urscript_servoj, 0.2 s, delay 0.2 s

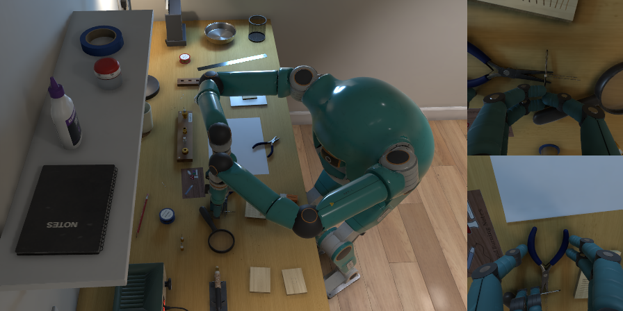R joints 103 62 -57 111 -87 97 101, 477 -136 21, -7 4 -100, -87 48 8, 63, tips 0 -37 146, 12 46 149, -12 42 149. L joints 115 29 -63 77 -103 95 133, 562 -54 7, 6 -4 -100, 48 88 -1, 0, tips 0 5 132, 12 -7 133, -12 -7 133. Torso joints 277. Base. Camera 1008 780 1294, -36 -58 -73, -86 51 1
servoj([1.8037, 1.0890, -0.9983, 1.9428, -1.5182, 1.6999, 1.7707]) # right
rq_move(127) # right
set_thumb([0.000, -0.037, 0.146]) # right
set_index([0.012, 0.046, 0.149]) # right
set_middle([-0.012, 0.042, 0.149]) # right
servoj([1.9986, 0.4977, -1.1043, 1.3507, -1.7892, 1.6604, 2.3179]) # left
rq_move(255) # left
set_thumb([0.000, 0.005, 0.132]) # left
set_index([0.012, -0.007, 0.133]) # left
set_middle([-0.012, -0.007, 0.133]) # left
set_torso([0.277])
set_base([0.000, 0.000, 0.0000])

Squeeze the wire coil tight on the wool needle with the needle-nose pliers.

servoj([1.8338, 1.0955, -0.9798, 1.9352, -1.4855, 1.7291, 1.7704]) # right
rq_move(97) # right
set_thumb([0.000, -0.047, 0.145]) # right
set_index([0.012, 0.049, 0.146]) # right
set_middle([-0.012, 0.045, 0.147]) # right
servoj([2.0216, 0.5068, -1.0897, 1.3603, -1.7706, 1.6849, 2.3249]) # left
set_thumb([0.000, -0.011, 0.120]) # left
set_index([0.012, 0.008, 0.122]) # left
set_middle([-0.012, 0.007, 0.123]) # left
set_base([0.000, 0.000, -0.0001])
